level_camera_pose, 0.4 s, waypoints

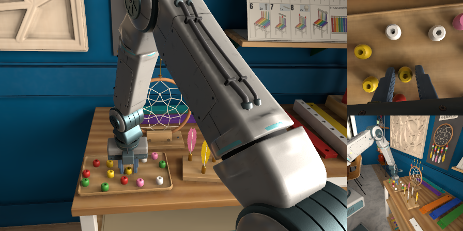R -112 566 688, -4 97 24, 99 0 14, 30. Base. Camera 590, 2 48 88, 100 -5 0
R472642422496597524599500514030 B500500500

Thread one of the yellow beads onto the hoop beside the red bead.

R472642422496597524599500514010
